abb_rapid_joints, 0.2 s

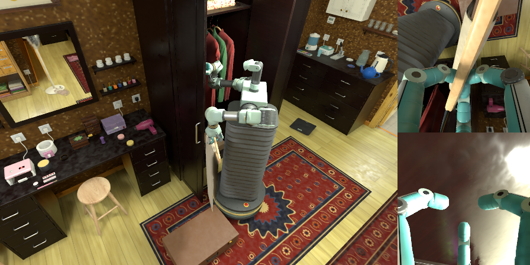R joints 66 28 -21 137 75 -67 28, 435 -28 1501, 49 84 23, -47 3 88, 44, tips 0 -30 133, 26 15 133, -26 15 133. L joints 23 131 -21 120 -72 94 44, 247 437 1274, -4 -16 -99, 43 89 -17, 0, tips 0 8 133, 7 -5 133, -7 -4 132. Torso joints 499. Camera 149 1477 2275, 14 -73 -67, -98 -18 0
T_ROB_R: MoveAbsJ [66.0,28.5,-20.8,137.2,75.0,-66.6,28.0], vmax, fine, tool0;
T_ROB_R: g_MoveTo 43.8;
T_ROB_R: Set_thumb [0.0,-30.3,132.7];
T_ROB_R: Set_index [25.5,14.6,132.7];
T_ROB_R: Set_middle [-25.9,15.2,132.6];
T_ROB_L: MoveAbsJ [22.6,131.1,-20.9,119.9,-72.0,94.2,44.0], vmax, fine, tool0;
T_ROB_L: g_MoveTo 0.0;
T_ROB_L: Set_thumb [0.0,7.5,132.7];
T_ROB_L: Set_index [7.0,-5.3,133.4];
T_ROB_L: Set_middle [-6.6,-3.8,132.5];
Set_torso [498.5];

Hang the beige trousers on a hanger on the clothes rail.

T_ROB_R: MoveAbsJ [65.1,27.1,-26.1,140.0,82.7,-58.7,10.9], vmax, fine, tool0;
T_ROB_R: Set_thumb [0.0,-30.1,133.3];
T_ROB_R: Set_index [25.8,14.7,132.8];
T_ROB_R: Set_middle [-25.5,15.2,133.1];
T_ROB_L: MoveAbsJ [19.7,132.7,-11.7,120.7,-67.1,96.3,45.2], vmax, fine, tool0;
T_ROB_L: Set_thumb [0.0,5.5,130.8];
T_ROB_L: Set_index [3.5,-3.7,130.6];
T_ROB_L: Set_middle [-3.3,-3.8,130.4];
